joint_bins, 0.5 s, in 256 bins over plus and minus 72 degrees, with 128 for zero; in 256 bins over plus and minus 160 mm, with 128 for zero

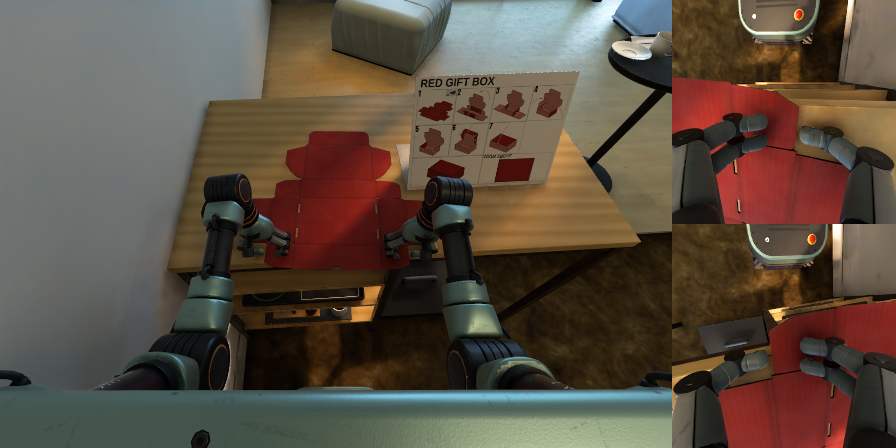R joints 15 -3 85 9 -103 -86, 481 -175 824, -7 20 -98, 4 98 19, 31, tips 0 -24 129, 12 24 131, -12 24 131. L joints 16 -4 83 8 -103 -88, 488 168 823, -7 -19 -98, 0 98 -19, 31, tips 0 24 129, 12 -24 131, -12 -24 131. Torso joints 784. Base. Head 0 57. Camera 121 0 1532, 54 0 -84, 0 -100 0

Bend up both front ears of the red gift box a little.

127 127 133 132 126 129 42 128 128 128 128 128 128 128 128 128 127 128 133 133 126 129 43 128 128 128 128 128 128 128 128 128 128 128 128 128 128 128
